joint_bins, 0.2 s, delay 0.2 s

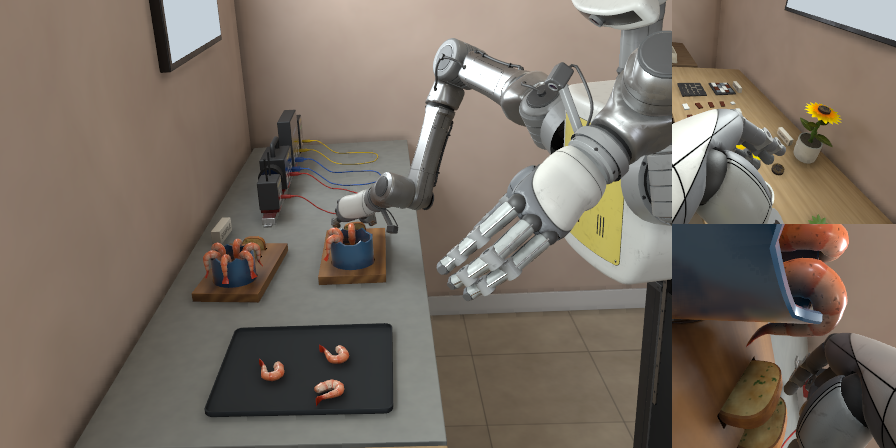R joints 61 97 -122 113 -2 -65 87, 431 -700 54, -15 -75 -64, 98 -21 2, 49, tips 11 6 134, 16 95 135, 6 47 80, -11 43 71. L joints 89 128 -65 133 -100 59 -64, 461 413 447, 65 -39 -65, -49 -87 3, 104, tips 9 10 133, 25 -112 135, 6 -113 135, -11 -113 131. Torso joints 712. Camera 675 1113 756, -10 -93 -36, -99 13 -7

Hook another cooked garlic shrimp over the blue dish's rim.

136 137 135 142 137 123 112 105 129 131 128 128 123 128 128 128 128 128 128 128 128 128 128 128 128 128 128 255 128 128 128 128 128 128 128 128 128 128 128 128 128
